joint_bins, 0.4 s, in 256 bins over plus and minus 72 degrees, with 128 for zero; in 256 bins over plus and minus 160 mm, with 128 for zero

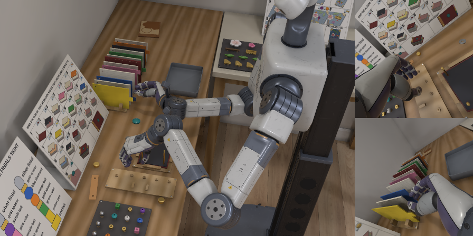R joints 6 0 -29 93 -73 -76 156, 584 -180 93, 96 -10 -27, -10 -99 2, 10, tips 15 34 124, 21 59 125, 5 59 125, -13 60 122, -28 62 109. L joints 26 45 -41 122 24 -82 51, 498 201 95, 0 0 -100, -100 0 0, 31, tips 15 -24 125, 21 -70 126, 4 -70 126, -12 -70 122, -28 -72 110. Torso joints 734. Base. Camera 230 1342 1325, 9 -75 -66, -98 -17 6

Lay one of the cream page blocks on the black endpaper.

134 126 130 119 129 131 130 27 128 128 128 128 128 128 128 128 128 128 128 128 128 128 128 128 128 128 128 128 128 128 82 128 128 128 128 128 128 128 128 128 128 128 128 128 128 128 128 128 128 128
